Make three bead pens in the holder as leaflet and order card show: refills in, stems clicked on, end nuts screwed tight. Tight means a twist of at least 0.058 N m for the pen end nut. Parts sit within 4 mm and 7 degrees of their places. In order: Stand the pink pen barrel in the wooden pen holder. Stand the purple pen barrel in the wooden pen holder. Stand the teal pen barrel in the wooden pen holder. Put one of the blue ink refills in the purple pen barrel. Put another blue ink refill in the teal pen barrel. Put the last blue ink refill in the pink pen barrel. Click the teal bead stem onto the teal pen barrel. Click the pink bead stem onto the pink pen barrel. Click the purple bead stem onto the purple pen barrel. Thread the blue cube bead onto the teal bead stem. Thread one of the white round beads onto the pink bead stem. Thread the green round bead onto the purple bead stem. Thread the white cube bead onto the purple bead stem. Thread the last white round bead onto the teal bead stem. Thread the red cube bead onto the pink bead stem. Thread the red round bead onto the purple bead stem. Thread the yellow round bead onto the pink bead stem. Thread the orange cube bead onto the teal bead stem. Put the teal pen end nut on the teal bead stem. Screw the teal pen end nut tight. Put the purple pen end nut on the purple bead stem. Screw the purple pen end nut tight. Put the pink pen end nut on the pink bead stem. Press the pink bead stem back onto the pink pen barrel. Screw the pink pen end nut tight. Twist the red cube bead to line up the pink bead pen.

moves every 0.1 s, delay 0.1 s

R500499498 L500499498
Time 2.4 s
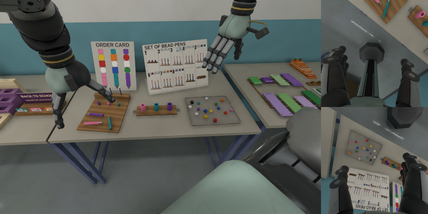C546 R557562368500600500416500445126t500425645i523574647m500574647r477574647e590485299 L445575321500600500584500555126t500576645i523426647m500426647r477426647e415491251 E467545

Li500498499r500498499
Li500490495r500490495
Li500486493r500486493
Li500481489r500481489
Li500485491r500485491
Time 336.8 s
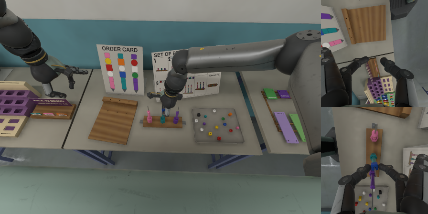C559 R502652338482598504489494599016t500482645i523597634m500516646r477597634e583554318 L409608332500600500467500406027t500523644i523400631m500478646r477398629e367524275 E502559

Ri500504496r500504496
Rm500503500
Ri500506495r500506495
hold
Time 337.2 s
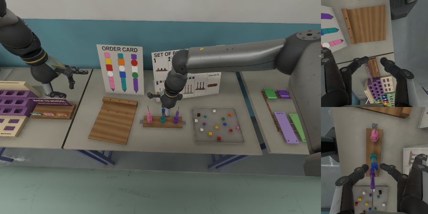C559 R502652338482598504489494599027t500476645i523597634m500522646r477597634e583554318 L409608332500600500467500406027t500523644i523400631m500478646r477398629e367524275 E502559

R501496499i500506495r500506495
R501489499i500503498r500503498
R501480499
R501470499
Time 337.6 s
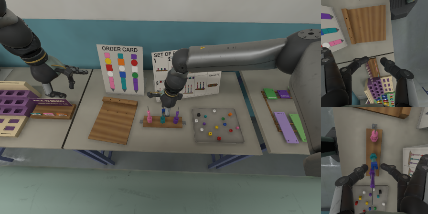C559 R502650338482598504489494599029t500476645i523602630m500523646r477602630e583553318 L409608332500600500467500406027t500523644i523400631m500478646r477398629e367524274 E502559

R508465500500499501500e511478497
R521464501500497501500e521475492
R537473501499493501500e533480487
R551488500499490501500
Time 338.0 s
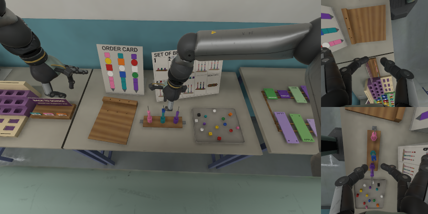C559 R505638338481598504488494599029t500476645i523602629m500523646r477602629e589543316 L409608332500600500467500406027t500523644i523400631m500478646r477398629e367524274 E502559

R556506498499488501500
R554521493499488500500
R548530489499488500500
R541536486499489500500e524513485
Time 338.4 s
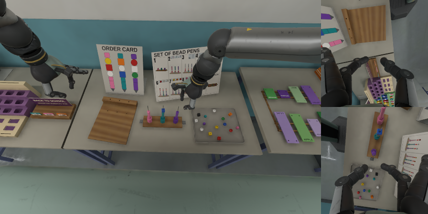C559 R526636339480598500473495596029t500476645i523602629m500523646r477602629e607543307 L409608332500600500467500406027t500523644i523400631m500478646r477398629e367524275 E502559

R538541483499491499500
R533542483499493498500
R531541484499495498500
R527538486499496498500
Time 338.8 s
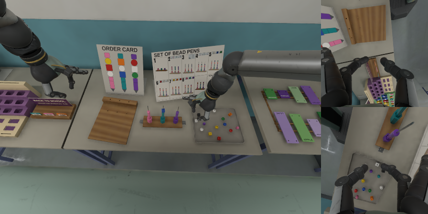C559 R545655332482598495458497591029t500476645i523602629m500523646r477602629e615550301 L409608332500600500467500406027t500523644i523400631m500478646r477398629e367524275 E502559

R523534488499497498500
R518528491500498499500e502511497
R513524494500498500500
R507519497500499500500
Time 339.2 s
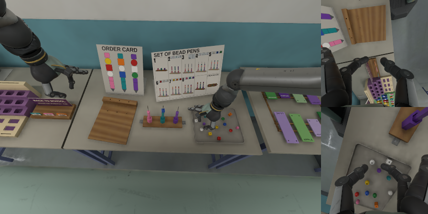C559 R555670327485598492453500588029t500476645i523602629m500523646r477602629e618557298 L409608332500600500467500406027t500523644i523400631m500478646r477398629e366524275 E502559

R503514498
hold
hold
hold
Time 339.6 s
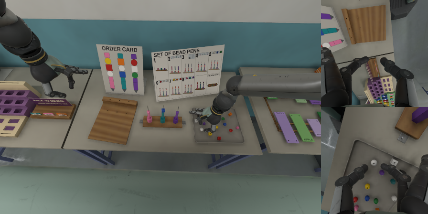C559 R557676327485598492452500588029t500476645i523602629m500523646r477602629e617560298 L409607332500600500467500406027t500523644i523400631m500478646r477398629e367524275 E502559

hold
hold
R499500499
hold
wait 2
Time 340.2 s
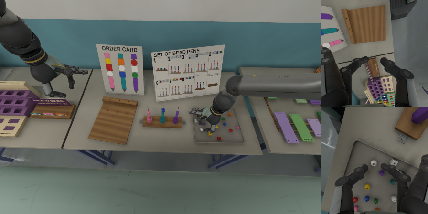C559 R556676327485598492453500588029t500476645i523602629m500523646r477602629e617560298 L409608332500600500467500406027t500523644i523400631m500478646r477398629e367524275 E502559

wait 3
R501500499
R501503499
R501505499
R501505499
R501505499
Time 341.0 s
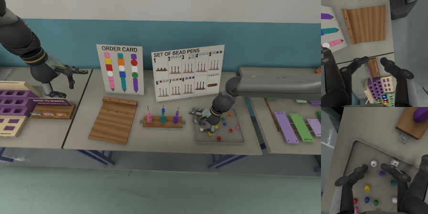C559 R557678327485598492453500588029t500476645i523602629m500523646r477602629e617561298 L409608332500600500467500406027t500523644i523400631m500478646r477398629e367524275 E502559

R501505499
R500505499
R500505499
R500505499
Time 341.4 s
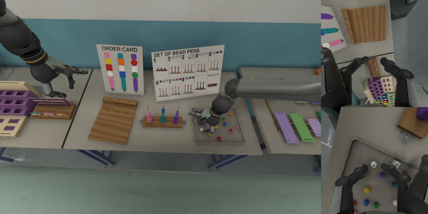C559 R557680327485598492453500588029t500476645i523602629m500523646r477602629e616563298 L409608332500600500467500406027t500523644i523400631m500478646r477398629e367524275 E502559

R501505499
R501505499
R500505499
R500504499
